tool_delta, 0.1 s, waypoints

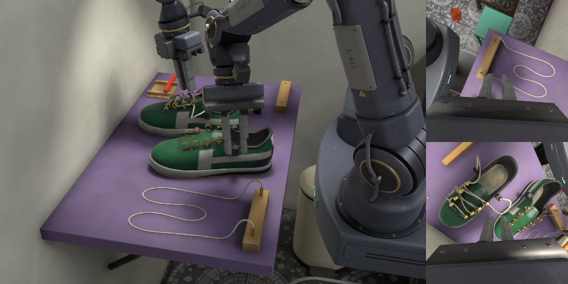R -59 491 1015, 18 98 -11, 68 -20 -71, 14. L 43 510 783, 7 92 -39, -99 3 -10, 18. Base. Camera 645, 0 54 84, 100 0 0

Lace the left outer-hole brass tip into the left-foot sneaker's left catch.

R484494520489493436501 L551493578510557483500 B500499500
